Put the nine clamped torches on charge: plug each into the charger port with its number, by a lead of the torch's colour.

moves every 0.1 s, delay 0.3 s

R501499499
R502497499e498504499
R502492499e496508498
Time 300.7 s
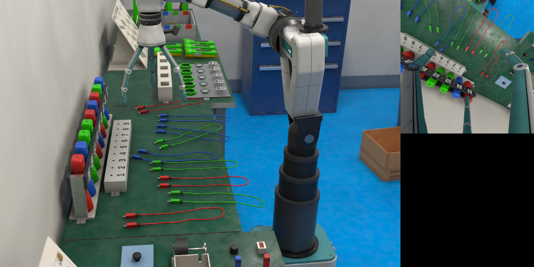C527 R470639590500600500510500401175t500404700i583548700m417548700e488580679

R503484499e495508497
R502476499500500501500e496503495
R502469499e498497494
R502464499e500492493
R501466499e501489493
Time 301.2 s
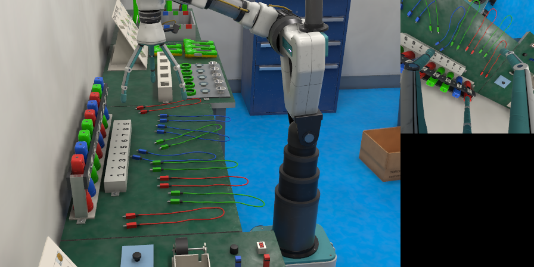C527 R470636590500600500510500401175t500404700i583548700m417548700e487581678

R501468499e501486493
R501469499e502485494
R501473499e501485495
R501472499e501484495
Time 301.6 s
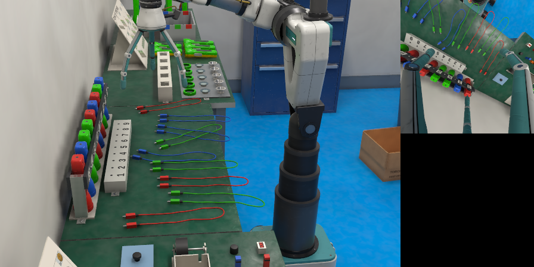C527 R470625590499600499510500401175t500404700i583548700m417548700e488578676

R501472499e501483496
R501471499e501482496
R501471499e501482495
R501473499e500483495
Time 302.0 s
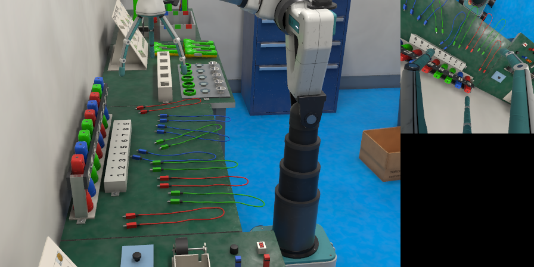C527 R470616590500600500510500401175t500404700i583548700m417548700e488572675

R501471499e500483494
R501472499e500485494
R501475499e499487494
R501482499e498493494
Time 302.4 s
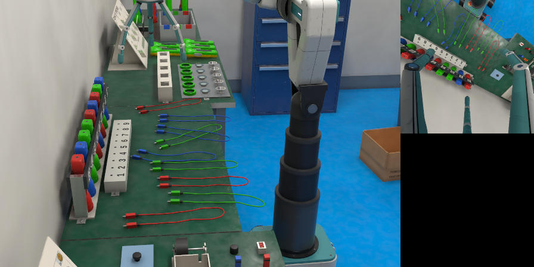C527 R470607590500600500510500401175t500404700i583548700m417548700e489567673

R501489499e498499494
hold
hold
hold
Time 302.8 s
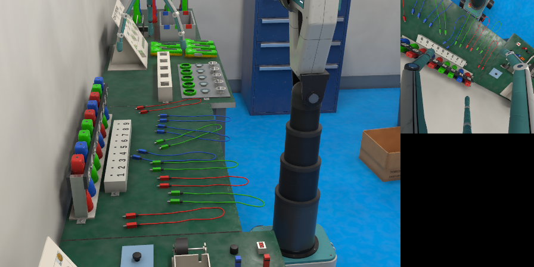C527 R469600590499600500510500401175t500404700i583548700m417548700e488564672

hold
B499502504
B497508516
B494517533
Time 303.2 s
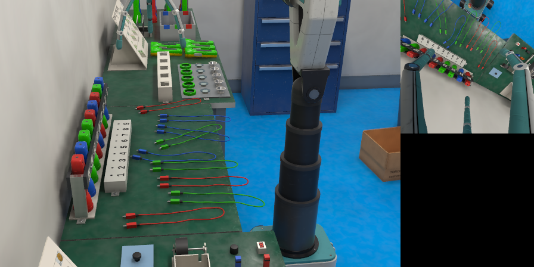C527 R469599590500600500510500401175t500404700i583548700m417548700e488564672

R503499494501500500500 B491526548
B489533559
R504500492501500500500 B488536566
B487536568
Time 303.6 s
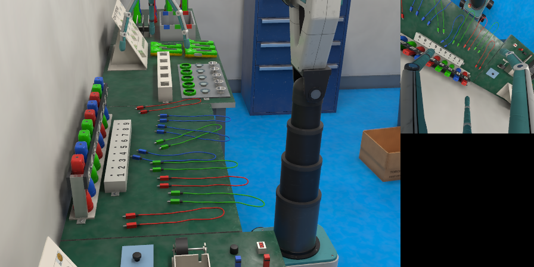C527 R475599579500600499517499401175t500404700i583548700m417548700e489564655

B488533565
B489528556
B492520543
B495512526
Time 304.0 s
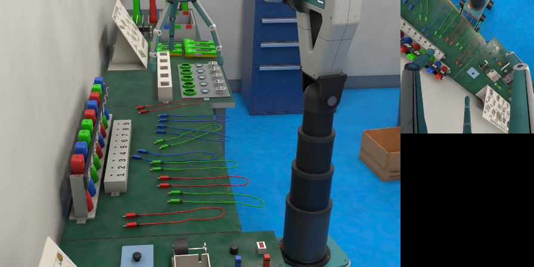C527 R498600540500600501536501407175t500404700i583548700m417548700e496564620

hold
hold
R498498505
hold
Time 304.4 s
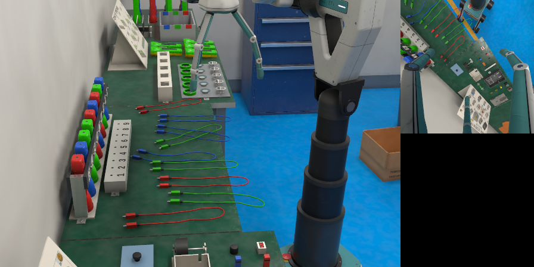C527 R514599523499600501546501411175t500404700i583548700m417548700e500564608

hold
hold
hold
hold
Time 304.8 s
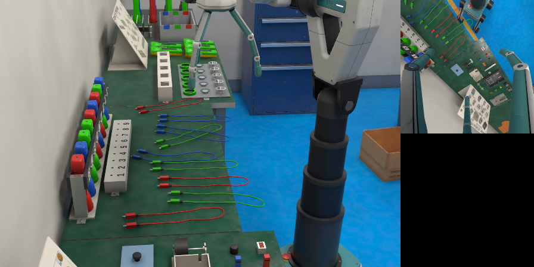C527 R512599526500600500545500411175t500404700i583548700m417548700e500564608

hold
hold
R499503508t500501500i499500500m501500500e494498510
R496507517t500507500i494497500m506497500e488493522
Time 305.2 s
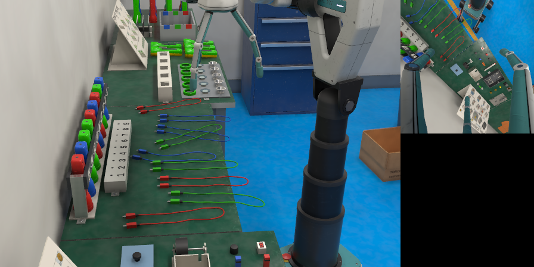C527 R513599524500600500545500411175t500404700i583548700m417548700e500564607

R492512528t500512500i490494500m510494500e482488536
R489515535500499500500t500511500i490494500m509494500e480484545
R487518542t500511500i491494500m509494500e480480552
R486521546t500511500i491494500m509495500e481480559
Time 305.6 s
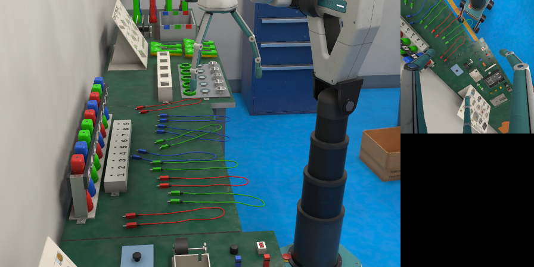C527 R512601527500600500545500411168t500409700i578545700m422545700e497562613

R485522550500499500500t500511500i491495500m509495500e484478561
R485524552t500511500i490495500m510495500e486487559
R485524553500498499500t500511500i490495500m510495500e486501558
R485525553t500511500i490495500m510495500e487511556
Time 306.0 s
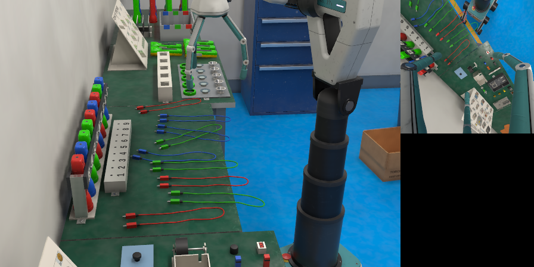C527 R507607540499600500546500411137t500426700i565537700m435538700e491556631

R484525553t500511500i490494500m510494500
R484524553501499500500t500511500i490494500m510494500
R484524553t500511500i490494500m510494500
R484524553501499500500t500512500i490494500m510494500
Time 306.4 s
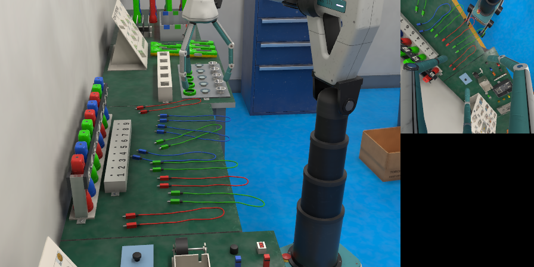C527 R501615557500600499548499412108t500441700i552531700m448531700e487557650

R484525553t500512500i490494500m510494500
R484524553501499500500t500512500i490494500m510494500
R484524553t500512500i489494500m510494500e506518557
R484524553500499500500t500513500i489494500m511494500e510515557
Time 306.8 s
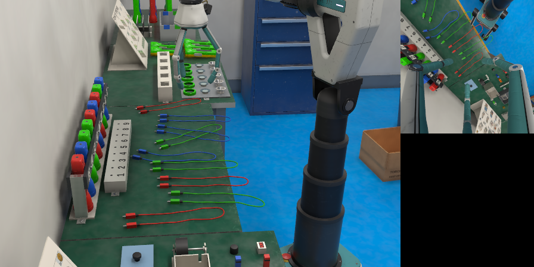C527 R496623575500600500549500413076t500457700i539523700m461523700e486563667

R484525553500499500500t500512500i489494500m511494500
R484525553t500506500i495497500m505497500
R484524553501499500500t500503500i495497500m505497500
R483524553t500504499i495497499m505497499
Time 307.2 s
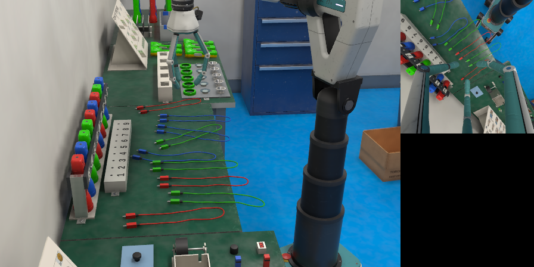C527 R490631592500600500549500413044t500474700i525515700m474515700e488568685

R484524553501499500500t500509498i490494497m510494497
R484524553500499501500t500499500i500499500m500499500
R484524553i503502501m497501501
R484524553500499501500
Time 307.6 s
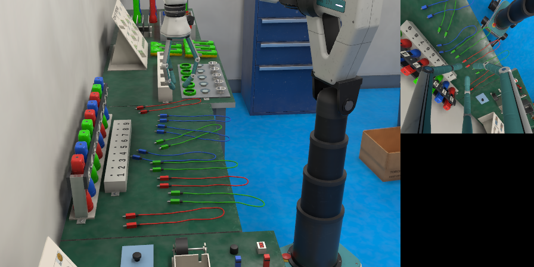C527 R484639609500600500550500413027t500481699i517510699m482511699e494574702

R484524553
R484525553501499500500i501500500
R483524553
R483524553501499500500
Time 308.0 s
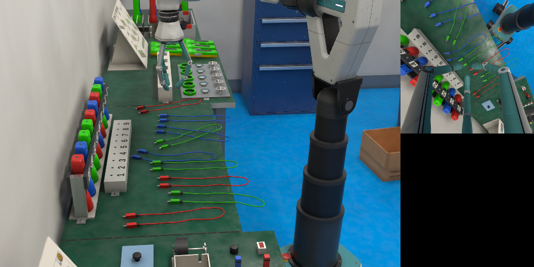C527 R479647626500600499551499414029t500479700i518511699m482510699e503579716

R484524553
R484524553500499501500
R484525553
R483524553500499501500
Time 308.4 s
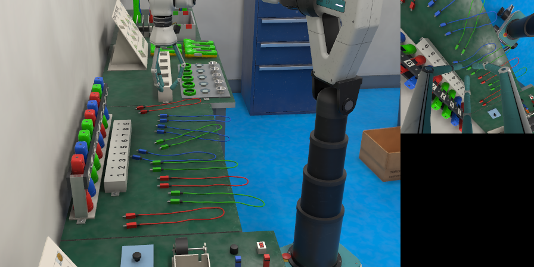C527 R473655643501600500552500415030t500479700i519511699m481510699e512581727

R483524553
R483524553
R484524553501499500500
R484524553
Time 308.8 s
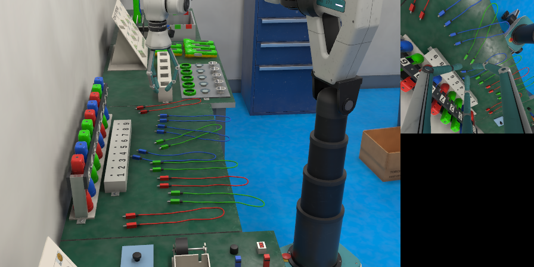C527 R467663660500600500553500415030t500479700i519511699m481510699e521582735

R484524553500498501500
R484525553
R484525553500499501500
R483525554
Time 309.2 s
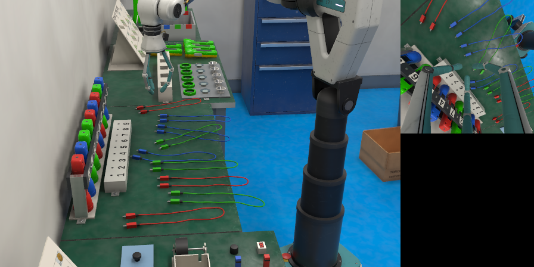C527 R462672677501600500554500416030t500479700i519511699m481510699e528582740

R483524553501499500500
R483524553
R484524552501498501500
R485523550
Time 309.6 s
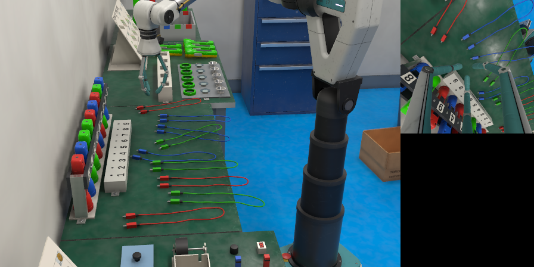C527 R456680694500600500555499416030t500479700i519511699m481510699e531581742

R486522547
R487520543500499501500
R489518536
R492515529
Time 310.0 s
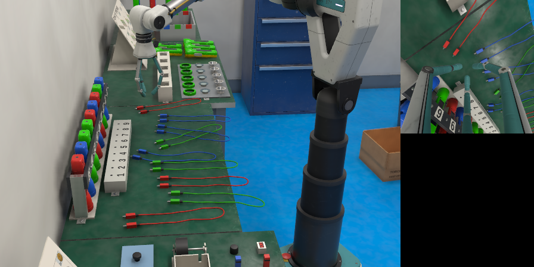C527 R451688711500600500556500417030t500479700i519511699m481510699e531582742

R495509519
hold
hold
hold
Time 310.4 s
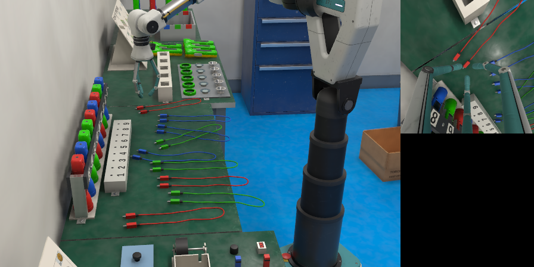C527 R447694723500600500557500418030t500479700i519511699m481510699e529583741

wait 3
R502498499
R503497498
hold
hold
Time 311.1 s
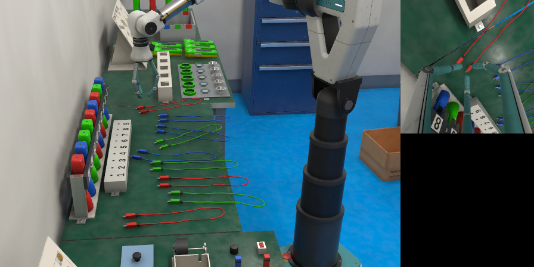C527 R446695724500600500557500418030t500479700i519511699m481510699e529583741

hold
R502500498
R504507494500501500500
R506516489
R508523485500502499500
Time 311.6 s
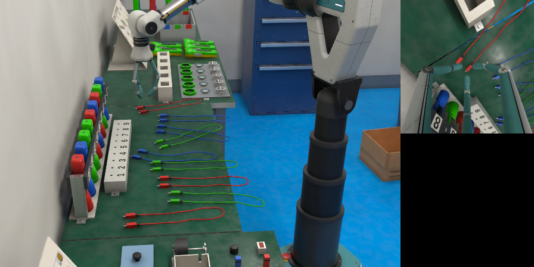C527 R446695724500600500557500418030t500479700i519511699m481510699e530583741

R507526484500502500500
R506526488500502500500
R504524492
R503519497
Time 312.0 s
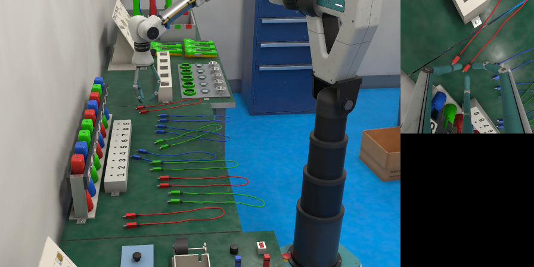C527 R448701720500600500555500417030t500479700i519511699m481510699e528585740

R502514499
hold
hold
hold
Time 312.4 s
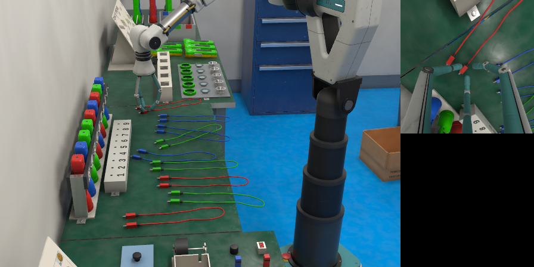C527 R449709718500600500554500416030t500479700i519511699m481510699e525587738

hold
R502499500
R502500500501500500500
R502502500
R502503500
R501503499
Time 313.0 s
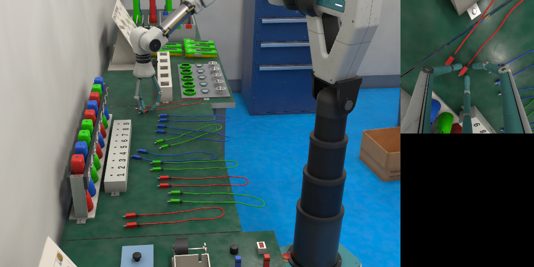C527 R449710718500600500554500416030t500479700i519511699m481510699e525587738

R501503499
R501503499
R502503499
R502498499
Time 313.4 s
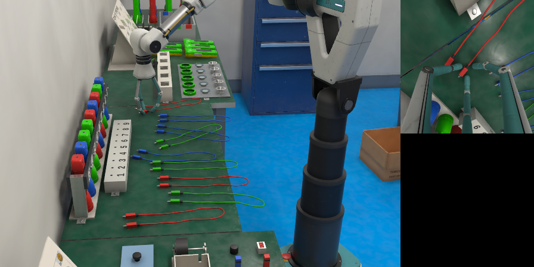C527 R449711719500600501554500416030t500479700i519511699m481510699e524588737

hold
hold
hold
Rm500501501
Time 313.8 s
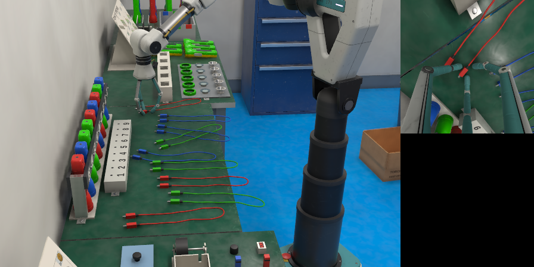C527 R449711719500600501554500416030t500479700i519510699m481510699e524588737

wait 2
R501499499500501500500
R501500499t500504500i497498500m504498500
Rt500505500i496498500m505498500
R501500499t500505500i496498500m505497500
Rt500505500i496498500m505497500
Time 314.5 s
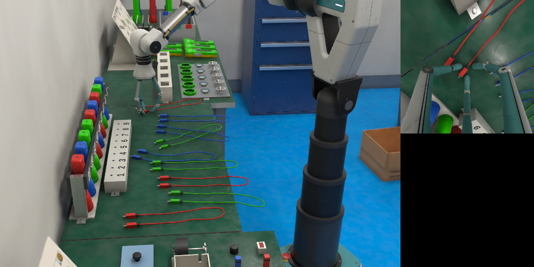C527 R449711719500600500554500416030t500479700i519510699m482510700e524588737

Rt500505500i496498500m505497500
R502500500500500500500t500505500i496498500m505497500
Rt500500499i496497500m501499500
R502500500t500507497i493495497m509494496
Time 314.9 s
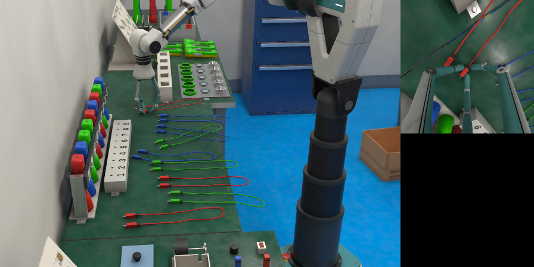C527 R448711718500600500554500416017t500486700i513508699m487508700e524588737

Rt500517494i482489492m520488491
Rt500526490i474484486m529482485
Rt500526489i476483487m524482487
Ri478483488m519481489
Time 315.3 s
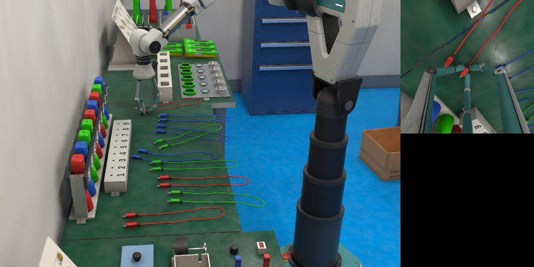C527 R448711718500600500554500416011t500487699i509506699m490507699e524588737

Rt500520492i484485491m513483492
Rt500517494i488487493m509484494
Ri488486493
Rt500518493m509483494
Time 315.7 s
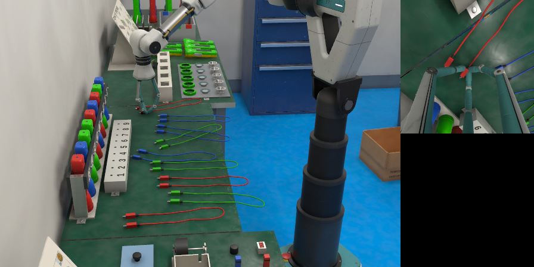C527 R448712718500600500554500416006t500488698i506506698m496507697e524588737

Rt500519493i488486493m509483494
hold
hold
R501499500i489486494m508483494
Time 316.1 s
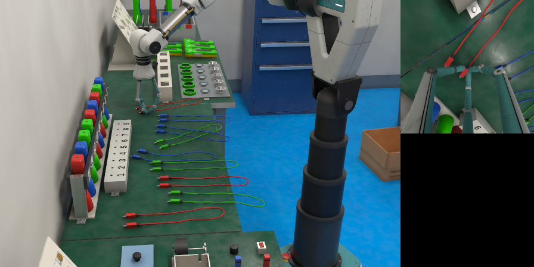C527 R448712718500600500554500416006t500488699i506505698m495506698e524588737

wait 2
R501487500t500518493i490486494m507482494
R501473500
R500455499t500522492i491487494m506482494
R501442499
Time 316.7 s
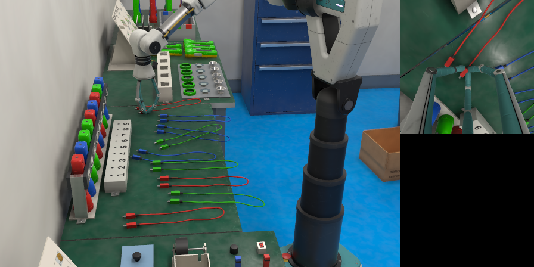C527 R448711718500600500554500416006t500487699i506505698m494505698e524588737

R499432498t500522492i493487495m506483495
R498426497500498500500
R498423495500495502500
R498423493500489505500t500521492i494486495m506484495
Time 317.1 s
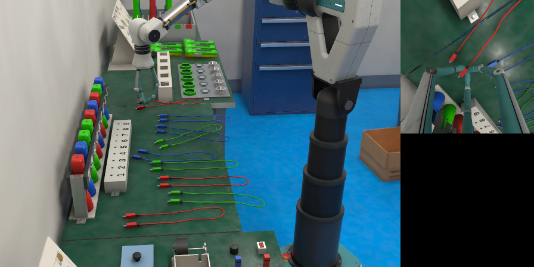C527 R448695718500600500554500416006t500486699i506504697m494505698e529583741

R499426491502481511500
R500433489503473517500
R501444486506467521500e539490518
R502455484508464523500t500524490i491483493m509482493e540491516
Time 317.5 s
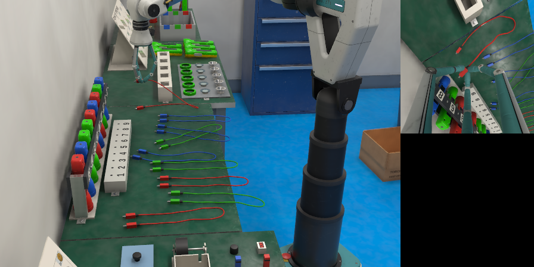C527 R446672717495600500562504421006t500486699i506504697m494504698e536578745

R502467481511462523500t500527489i489481491m512480491
R502475480513462523500i486480490m514478490
R502483479516462523500
R502489478519463524500i487480491m513478490
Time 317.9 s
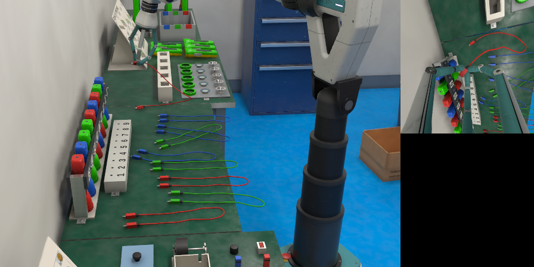C527 R444656712471596502583526450006t500486699i506504697m494504698e549575750

R503496476521464524500i488480491e524494506
R503502474523465524500
R503508472525467523500
R502513471528469523500t500528489i489480492m512478491
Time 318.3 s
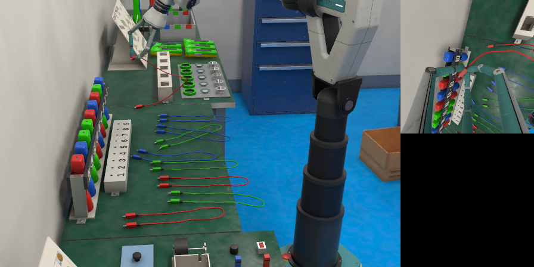C527 R443651706446584503584554494006t500486699i506503697m494504698e557572753

R502518471530471523500
R501522470532472523500
R500526471533474521500
R499529470535475520500
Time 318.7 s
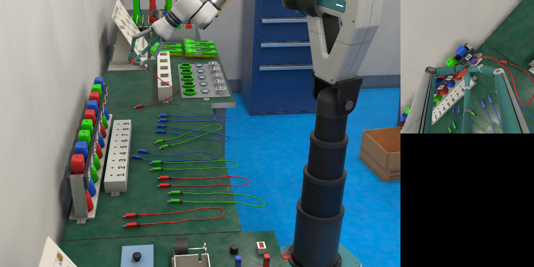C527 R441654698426567504563567538006t500486699i506503697m494504698e558572753

R497532470537476516500
R495533470539477512500t500525490i492482493m509481493
R492535472540478507500t500521492i495486495m506485495
R490536474541479503500
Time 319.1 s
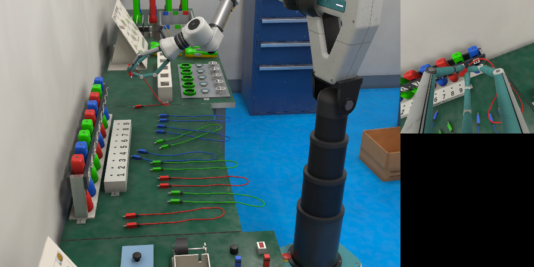C527 R440662690413548504534555576006t500486699i506503697m494504698e546578749

R488538476541480500500
R485540477540481499500t500522491
R482542480534484499500e464524473
R479541483526488499500
